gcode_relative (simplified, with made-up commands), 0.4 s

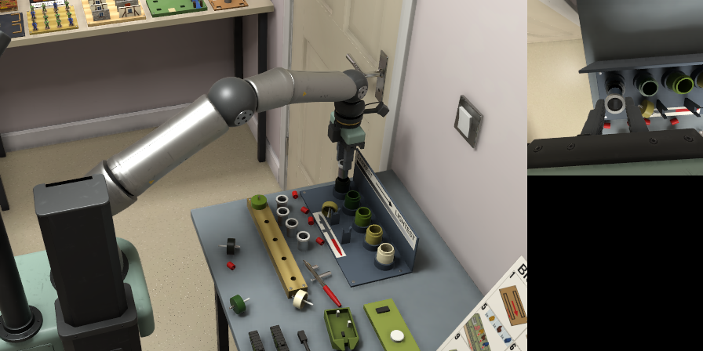R 216 -660 117, 0 0 -100, -100 -1 0, 30. Base. Camera -1084 -27 1241, 74 -24 -63, -30 -95 1

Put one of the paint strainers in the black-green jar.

G91 G1 X-0.7 Y-0.8 Z-0.6 A0.0 B0.0 C-0.5 S28.2
